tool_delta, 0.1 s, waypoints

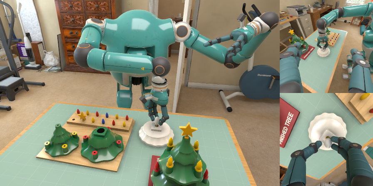R 80 465 623, 2 100 0, -51 1 86, 23, tips 0 -20 146, 12 19 146, -12 20 147. L 313 189 729, -88 41 -26, -27 4 96, 126, tips 0 75 145, 12 -74 147, -12 -74 147. Base. Camera 553, 0 48 88, 100 -1 0

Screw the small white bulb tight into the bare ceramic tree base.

R499500500500500462492t500505500i500495500m500495500 L500500500500500500500
